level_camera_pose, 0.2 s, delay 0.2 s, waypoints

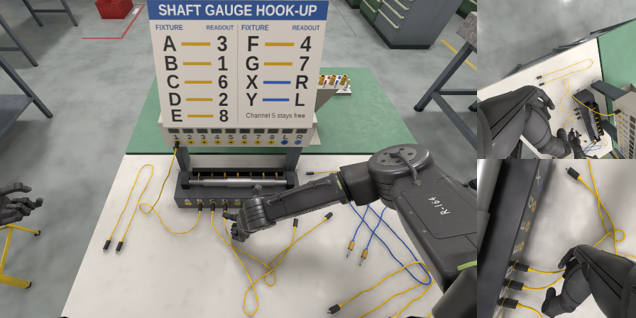R -29 675 267, -76 55 35, 50 83 -23, 24, tips 14 14 91, 13 65 91, 6 37 62, -9 34 53, -19 33 48. L -440 439 235, 92 16 36, 17 -98 -1, 23, tips 13 -15 90, 14 -64 91, 5 -36 63, -8 -34 56, -18 -33 50. Base. Head 0 53. Camera 753, 0 80 61, 100 0 0
R493669317424555535550583477024t500500500i500500500m500500500r500500500l500500500 L390610309592516536517402499023t500500500i500500500m500500500r500500500l500500500 B500500500 E500500

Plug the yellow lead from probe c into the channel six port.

R511648307443567547562573470024i500499500r500500502 L390610309592516536518402499023i499499500r500501500l501501500
